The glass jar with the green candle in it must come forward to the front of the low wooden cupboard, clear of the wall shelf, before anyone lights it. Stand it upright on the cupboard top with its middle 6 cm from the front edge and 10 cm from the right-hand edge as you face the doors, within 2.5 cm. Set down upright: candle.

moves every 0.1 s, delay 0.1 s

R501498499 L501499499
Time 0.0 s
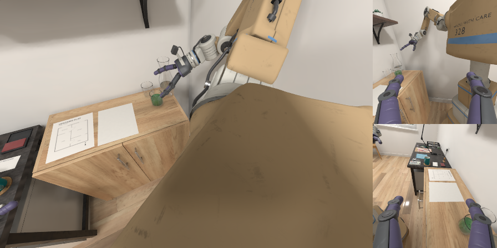C551 R470582372416550479471491595126t500426646i500574647e548501356 L415587247578507562561509422126t500575646i500426647e401558164

R500499499501500500500
R498502501503499500500
R494508505507499501500e500508506
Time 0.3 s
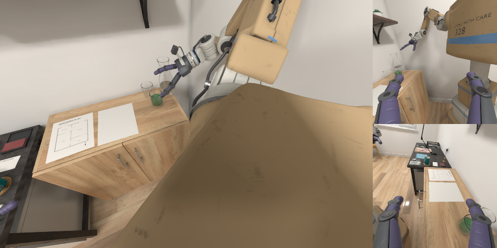C551 R470582372416550479471490595126t500426646i500574647e548501356 L415587247578507562561509422126t500575646i500426647e401558164

R489514511513498501500e501514509
R485519516519497501500e500518512
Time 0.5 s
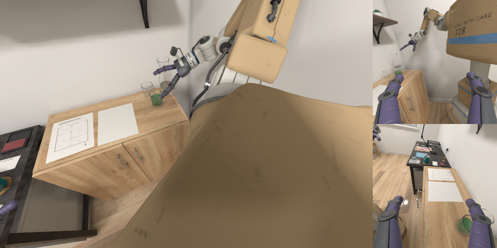C551 R469584374416550481470484594126t500426646i500574647e548504358 L415587248578507562561509422126t500575646i500426647e401558164

R481523520524496500500e498522514
R477527523529495499500e498527515
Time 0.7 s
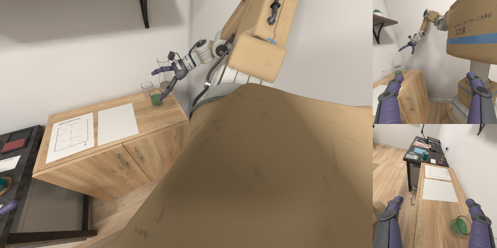C551 R466588377416552485468475591126t500426646i500574647e548506359 L415587248578507562561509422126t500575646i500426647e401558164

R476530526533494497500e497531515
R475531528536493495500e495536516 L501498498
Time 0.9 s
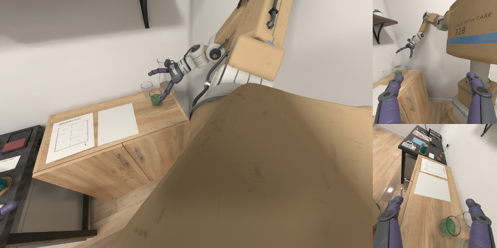C551 R461594382416554492464457583126t500426646i500574647e548512362 L415587247578507562561509422126t500575646i500426647e401558164

R475531530540492492500e495539515
R478528530542492488500e493540513
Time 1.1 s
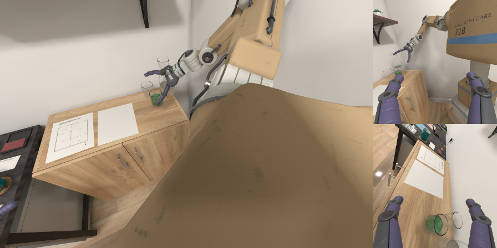C551 R456601388418557501459440568126t500426646i500574647e547519365 L415587247578507562562509422126t500575646i500426647e401558164

R481527530543491485500e492542511
R485524528542489481500
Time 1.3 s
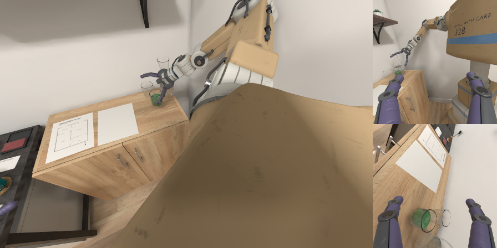C551 R450609397423562517447424539126t500426646i500574647e545532369 L415587247578507562561509422126t500575646i500426647e401558163

R491521526539489478500
R497519523536488475500
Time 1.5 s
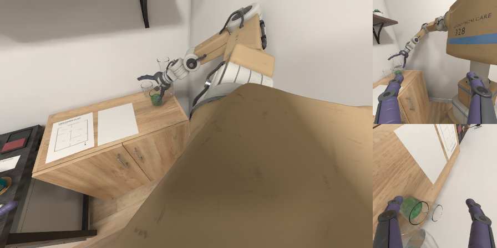C551 R447614403430565529435425512126t500426646i500574647e543540371 L415587247578507562561509422126t500575646i500426647e401558163

R502516519532487473500
R506514515528487472500e485541499
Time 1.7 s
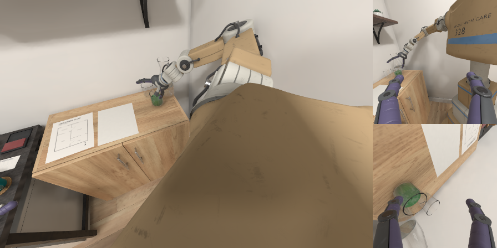C551 R447618408439568540423437489126t500426646i500574647e540548371 L415587247578507562561509422126t500575646i500426647e402558163

R508512511524487472500e485539497
R511512507519488474500e486536495
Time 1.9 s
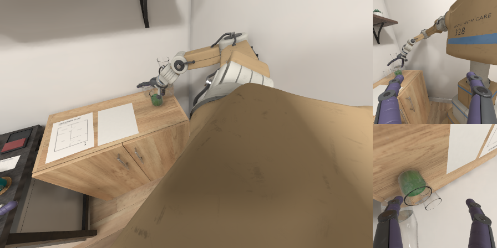C551 R448621411446570546416452474126t500426646i500574647e539552371 L415587247578507562561509422126t500575646i500426647e402558163

R511509504515489477500e487530495
R511507503512491480500e488525495
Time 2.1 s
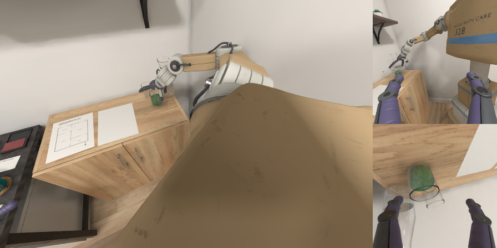C551 R450625413456574552412477459126t500426646i500574647e536561370 L415587247578507562561509422126t500575646i500426647e402558164

R508504501508492484500e489520496
R506503500505495489500e492514497
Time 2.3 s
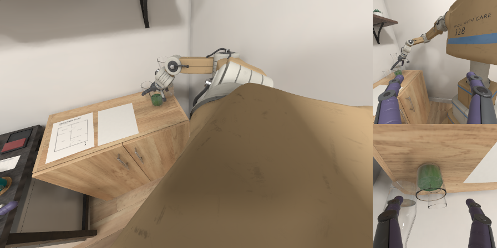C551 R452626414461575554412489453126t500426646i500574647e535563369 L415587247578507562561509422126t500575646i500426647e402558163

R504501499e495509498
R502499499501499498500
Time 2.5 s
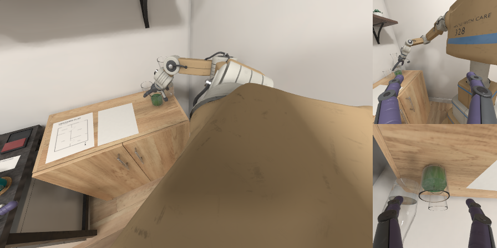C551 R453627414465576555414498449126t500426646i500574647e534566369 L415587247578507562561509422126t500575646i500426647e402558163

hold
hold
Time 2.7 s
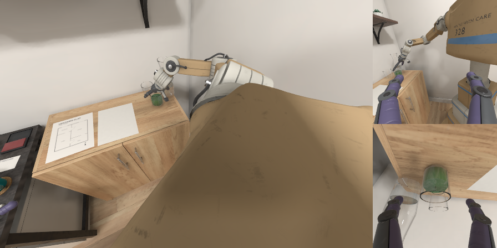C551 R454627414466576556415500448126t500426646i500574647e533566368 L415587247578507562561509422126t500575646i500426647e402558163

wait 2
R501497498
R502496498
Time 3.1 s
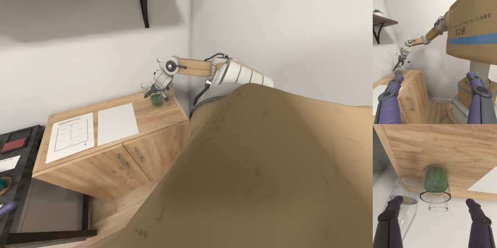C551 R454627414466576556415500448126t500426646i500574647e533566368 L415587247578507562561509422126t500575646i500426647e402558163

R502496498
hold
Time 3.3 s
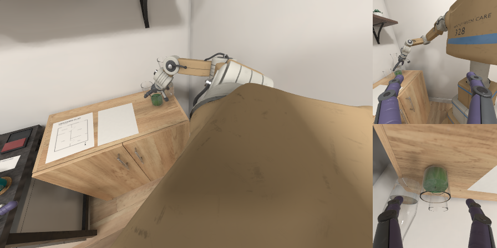C551 R454627414466576556415500448126t500426646i500574647e534566369 L415587247578507562561509422126t500575646i500426647e402558163

hold
R500500499t500501500i500499500
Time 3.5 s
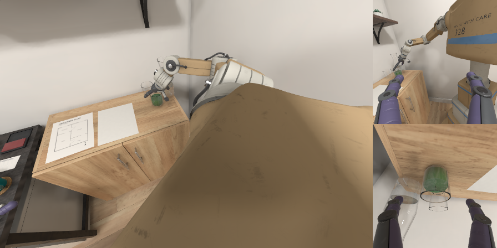C551 R454626414466576556415500448126t500426646i500574647e534566369 L415587247578507562561509422126t500575646i500426647e402558163

R498508502t500512500i500488500
R495518506
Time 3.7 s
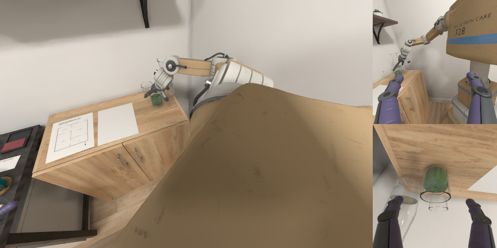C551 R454627414466576556415500448126t500426646i500573647e533566369 L415587247578507562561509422126t500575646i500426647e402558164

R493524509t500511500i500489500
R493524509501501501500t500507499i500490499
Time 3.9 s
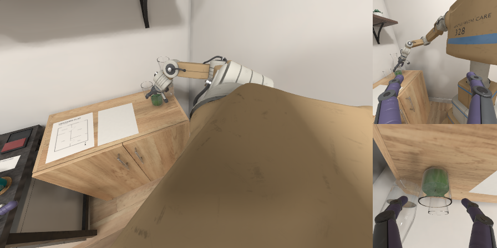C551 R452633416467576555414500448108t500438646i500562647e531570367 L415587247578507562561509422126t500575646i500426647e402558163

R495518507t500506500i500489500
R497511504t500505500i500489500
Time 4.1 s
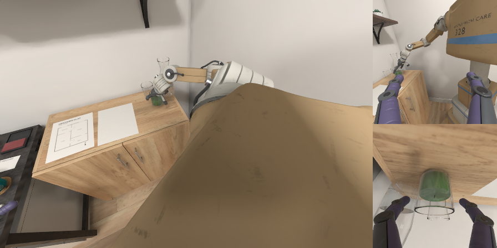C551 R451637418467576556414500449100t500441646i500557647e530572367 L415587247578507562561509422126t500575646i500426647e402558163

R499504502t500506500i500488500
Rt500507500i500489500
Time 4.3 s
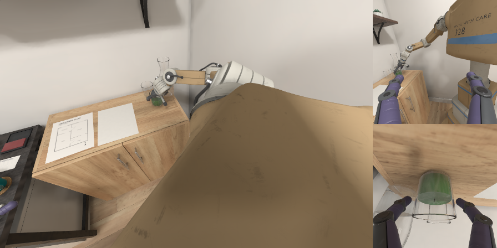C551 R450639419466576556414500449088t500445646i500549647e529574366 L415587247578507562561509422126t500575646i500426647e402558163

Rt500508500i500489500
Rt500508500i500501500
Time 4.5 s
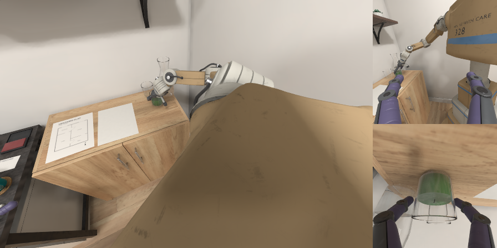C551 R450639419466576556414500449081t500448646i500545647e529574366 L415587247578507562561509422126t500575646i500426647e402558163

Rt500508500
Rt500496500i500498500
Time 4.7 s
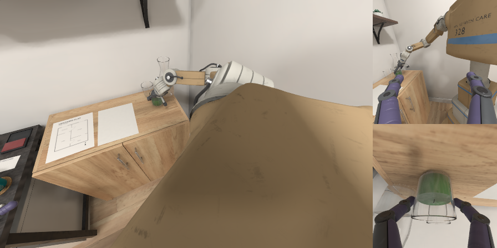C551 R450639419466575556414500449077t500453646i500546647e529574366 L415587247578507562561509422126t500575646i500426647e402558163

Rt500504500i500482498
R500498498t500513499i500468495
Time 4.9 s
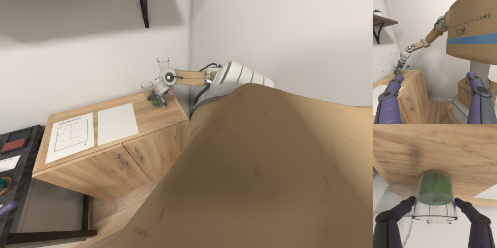C551 R450639419466575556414500449078t500452646i500546647e529574366 L415587247578507562561509422126t500575646i500426647e402558163

Rt500523497i500462491
Ri500466492
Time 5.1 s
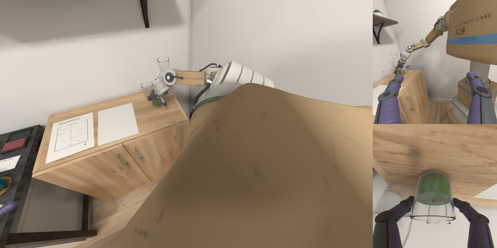C551 R450639419466575556414500449072t500452646i500541647e529574366 L415587247578507562561509422126t500575646i500426647e402558163

R502497498t500527496i500463490
R503492496500499500500
R505485493500497500500
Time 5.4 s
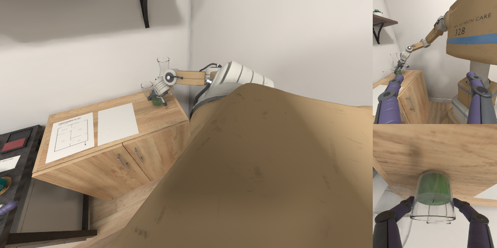C551 R450639419466575556414500449072t500453646i500541647e529574366 L415587247578507562561509422126t500575646i500426647e402558163

R512480486500495500500
R520478476500492500500
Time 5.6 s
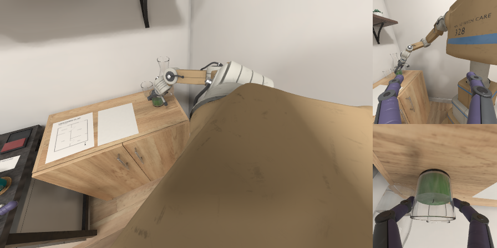C551 R451636417465576555415500447072t500453646i500541647e533570367 L415587247578507562561509422126t500575646i500426647e402558163

R526481468500490500500
R529485464500488500500
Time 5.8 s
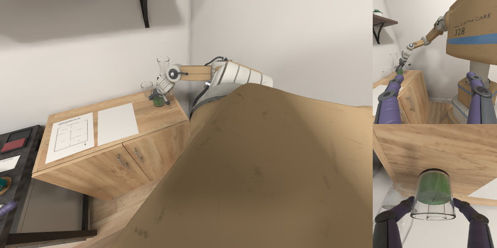C551 R456633412462576553419500441072t500453646i500541647e540561368 L415587247578507562561509422126t500575646i500426647e402558163

R530491461500487500500
R530495459500487500500e491427506
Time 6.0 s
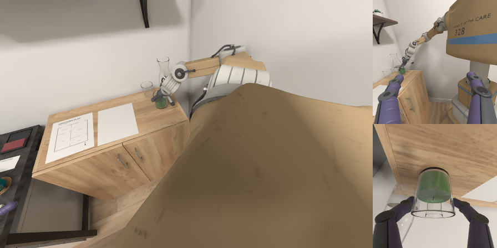C551 R460631406458575551423500437072t500453646i500541647e542554370 L415587247578507562561509422126t500575646i500426647e401558163

R530500459499487500500e487446501
R529502465499489500500e492471498
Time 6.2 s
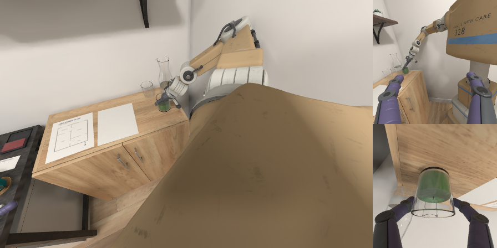C551 R465631398454576547429500430072t500453646i500541647e540538371 L415587247578507562561509422126t500575646i500426647e401558163

R523506474500491500500e497492499
R516507482500493500500
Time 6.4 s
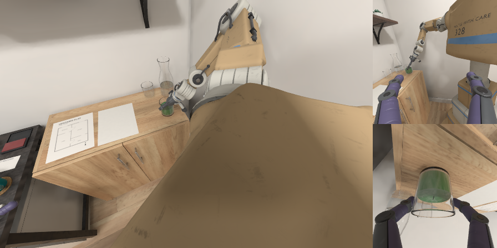C551 R471632391451576542435500424072t500453646i500541647e539531371 L415587247578507562561509422126t500575646i500426647e402558164

R508504491
R503501496
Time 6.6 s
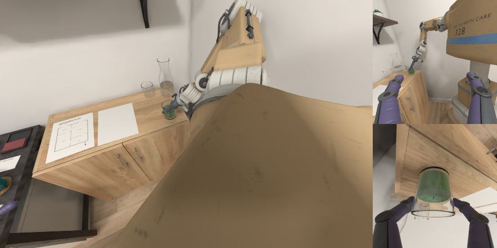C551 R475634386448576539439500420072t500453646i500541647e539531371 L415587247578507562561509422126t500575646i500426647e401558164

hold
hold
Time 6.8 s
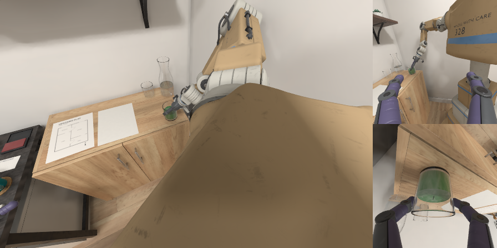C551 R475635386448576539440500420072t500453646i500541647e539532371 L415587247578507562561509422126t500575646i500426647e401558164

R501501499
R501505499
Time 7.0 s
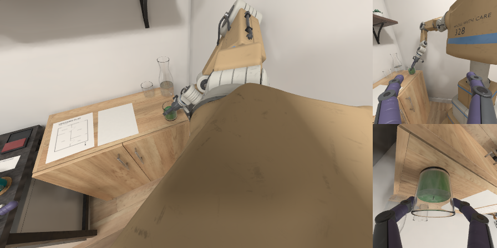C551 R475635386448576539440500420072t500453646i500541647e539532371 L415587247578507562561509422126t500575646i500426647e402558164

R501507498
R501505498t500520498i500471494
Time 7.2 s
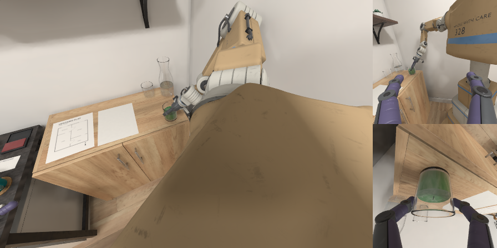C551 R475636386448576539440500420072t500453646i500541647e540534371 L415587247578507562561509422126t500575646i500426647e401558164

R501502499t500507500i500490499
R501500499t500499500i500501500
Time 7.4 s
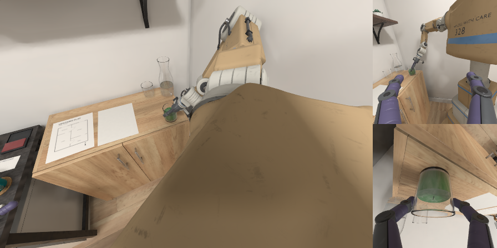C551 R475638386448576539440500420072t500453646i500541647e540536371 L415587247578507562561509422126t500575646i500426647e401558163

Rt500497500i500503500
Rt500495500i500505500
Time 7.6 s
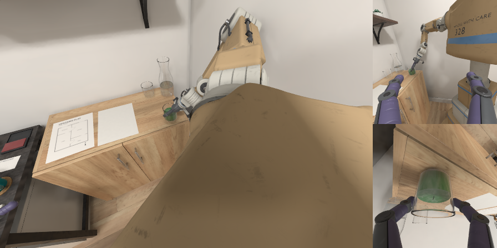C551 R475638386448576539440500420074t500452646i500542646e540536371 L415587247578507562561509422126t500575646i500426647e401558164

Rt500484500i500520500
Rt500474499i500530499
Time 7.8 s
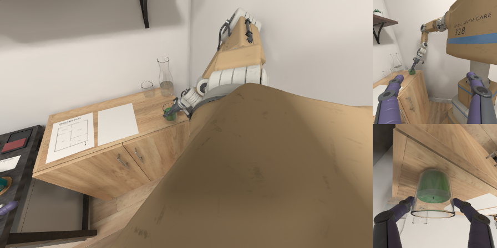C551 R475638386448576539440500420078t500450646i500544647e541536371 L415587247578507562561509422126t500575646i500426647e401558164

R502497498t500480500i500521501
R504491496500500499500t500492500i500514499
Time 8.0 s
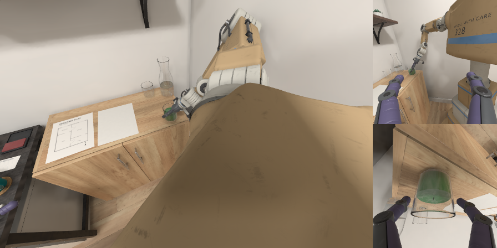C551 R475638386448576539440500420108t500436646i500560647e541536371 L415587247578507562561509422126t500575646i500426647e401558164

R508484494499500498500t500497500
R512475490497500497500
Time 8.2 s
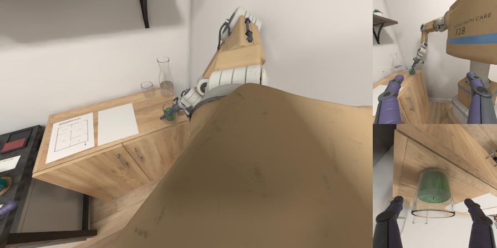C551 R475637386449576539440500420126t500426646i500571647e540535371 L415587247578507562561509422126t500575646i500426647e401558164

R515467487496500496500t500499500
R518459485496500494500
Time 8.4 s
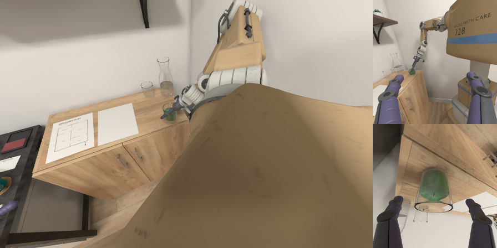C551 R478633384450578538440500420126t500424646i500573647e538527371 L415587247578507562561509422126t500575646i500426647e401558164

R520458484496500494500
R518462486496500495500
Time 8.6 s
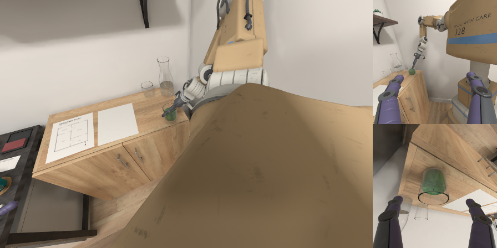C551 R481625381453581536439500420126t500425646i500574646e534515368 L415587247578507562561509422126t500575646i500426647e401558164

R515470489497500496500e487459477
R509483493498500497500e490477486
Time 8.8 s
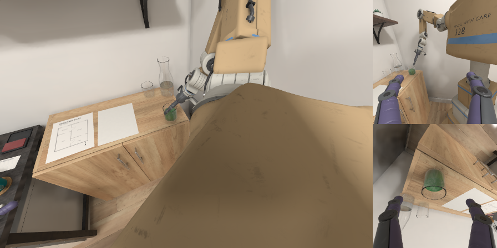C551 R485617379456583534439500421126t500425646i500574646e532504363 L415587247578507562561509422126t500575646i500426647e402558164

Re494491495
hold
